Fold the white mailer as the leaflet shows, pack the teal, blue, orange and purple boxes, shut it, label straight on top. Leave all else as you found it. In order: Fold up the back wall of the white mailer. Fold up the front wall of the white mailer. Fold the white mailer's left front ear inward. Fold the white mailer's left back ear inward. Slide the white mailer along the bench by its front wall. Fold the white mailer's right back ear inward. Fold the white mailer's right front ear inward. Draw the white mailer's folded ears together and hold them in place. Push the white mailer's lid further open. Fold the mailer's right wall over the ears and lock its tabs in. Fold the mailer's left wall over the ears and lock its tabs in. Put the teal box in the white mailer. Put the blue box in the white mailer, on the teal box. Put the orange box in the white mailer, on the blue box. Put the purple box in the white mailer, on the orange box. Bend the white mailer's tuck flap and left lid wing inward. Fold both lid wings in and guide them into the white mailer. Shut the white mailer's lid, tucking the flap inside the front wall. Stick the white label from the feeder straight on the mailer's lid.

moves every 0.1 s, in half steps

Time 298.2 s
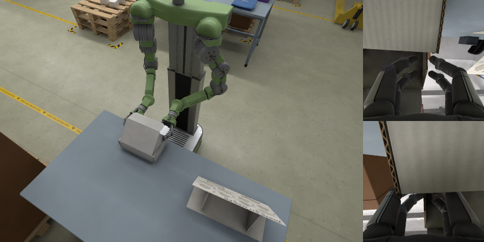C553 R417761427453510412588495453000t518495646i518508646m482508646r482494646e447732556 L473760412461511409592505461022t519519647i518481646m482481647r482519647e568728494

L545490536511500493500
L557490519517500487500
L562492502522500482500t500502500i500497501m500498500r500502500
L559486495524502478500t500508500i500492501m500492500r500508500
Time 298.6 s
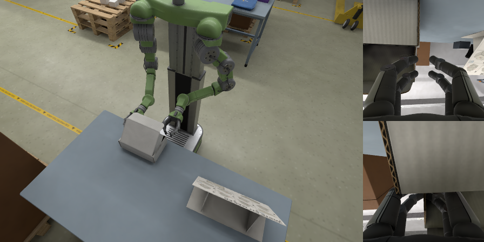C553 R417761427453510412588495453000t518495646i518508646m482508646r482494646e447732556 L486758418462526411592500461023t519519647i518481646m482481647r482519647e579720499

L549480496524506476500t500513500i500487501m500487500r500513500e500466590
L532472499520510474500t500512500i500488500m500488500r500512500e481478583
L518464500516514473500e470486564
L508462503516516473500e464494543
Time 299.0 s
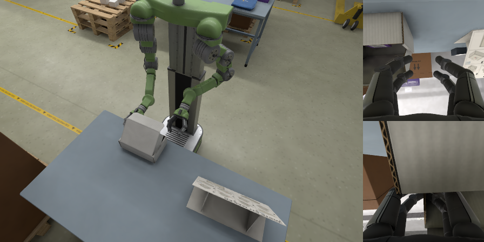C553 R417761427453510412588495453000t518495646i518508646m482508646r482495646e447732556 L494753418464547419588490454049t519533647i518468647m482468647r482532647e576715516

L502464504517518471500e462504525
L499464506517520471500e459512508
L499464506517520471500e456518496
L501464506517518471500
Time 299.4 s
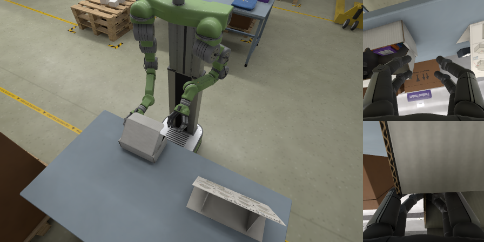C553 R417761427453510412588495453000t518495646i518508646m482508646r482495646e447732556 L494745419465563431578479441051t519533647i518467647m482467647r482533647e568717518

L502464504517518471500
L500464504517518471500
L498466504517520471500e447524443
L492472501515522471500e445524437
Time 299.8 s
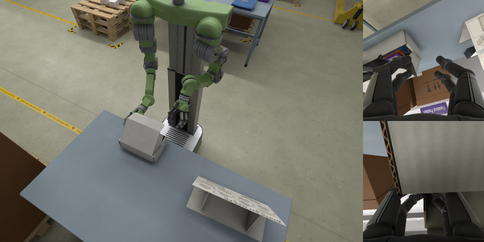C553 R417761427453510412588495453000t518495646i518508646m482508646r482495646e447732556 L494737421470577443564472428051t519533647i518467647m482467647r482533647e558720510

Re500500498 L486478499514524473500e449510437
L478486498512526477500
L472492496510528479500
L466494495508530481500
